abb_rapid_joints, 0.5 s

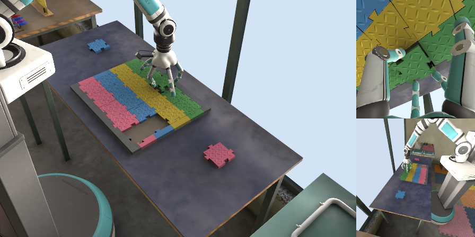R joints 33 49 97 2 33 -14, 555 -300 45, 0 0 -100, 93 -36 0, 82, tips 0 -49 147, 105 -34 135, 29 40 146, -28 40 146, -106 -34 135. Torso joints 732. Base. Camera -422 -890 938, 63 33 -70, 49 -87 3
MoveAbsJ [33.0,48.9,96.9,2.0,32.9,-13.5], vmax, fine, tool0;
g_MoveTo 82.2;
Set_thumb [0.0,-49.3,146.8];
Set_index [105.1,-34.1,135.4];
Set_middle [29.3,39.7,146.2];
Set_ring [-28.3,39.6,145.9];
Set_little [-105.5,-34.2,134.9];
Set_torso [732.0];
Set_base [0.0,0.0,0.0];

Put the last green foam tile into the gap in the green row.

MoveAbsJ [33.0,49.5,96.8,1.5,32.0,-13.5], vmax, fine, tool0;
g_MoveTo 78.8;
Set_thumb [0.0,-47.4,146.5];
Set_index [105.0,-34.2,135.5];
Set_middle [28.3,37.9,145.8];
Set_ring [-27.6,38.7,145.7];
Set_little [-105.6,-34.1,134.8];
